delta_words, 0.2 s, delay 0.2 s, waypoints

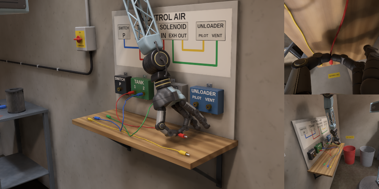R 119 395 1106, 26 93 -26, 88 -11 47, 0, tips 0 -14 158, 30 104 171, 0 9 161, -30 106 170. Camera 433, -1 21 98, 100 3 0

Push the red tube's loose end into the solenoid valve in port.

R left 42 up 28 away 7 tipaway 4 ccw 7 tipright 1 open 1t500504499i500495502m500493496r500494503
